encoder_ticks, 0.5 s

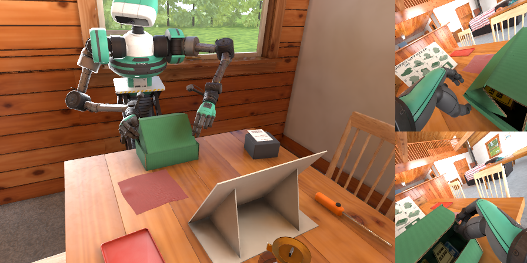R joints 25 28 -51 109 -47 -70 147, 574 -103 103, 87 34 -37, 44 -88 21, 0, tips 18 36 125, 26 51 125, 6 47 122, -10 43 56, -22 42 51. L joints 106 48 -118 89 90 -12 19, 640 136 118, 17 -31 -94, -86 43 -29, 57, tips 15 -11 124, 24 -83 126, 6 -83 125, -10 -40 66, -22 -39 60. Torso joints 221. Base. Camera 1580 -226 607, -84 33 -44, 35 94 4
2333,2367,1472,3283,1515,1256,3717,0,18,36,125,26,51,125,6,47,122,-10,43,56,-22,42,51,3250,2589,700,3058,3074,1914,2269,57,15,-11,124,24,-83,126,6,-83,125,-10,-40,66,-22,-39,60,221,0,0,2048

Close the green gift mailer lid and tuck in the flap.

2334,2368,1472,3280,1515,1260,3717,0,10,60,115,20,38,119,6,45,121,-10,43,56,-22,42,51,3184,2577,743,3075,2814,1908,2485,57,15,-11,124,24,-84,125,6,-83,125,-10,-40,66,-21,-39,60,221,0,0,2048
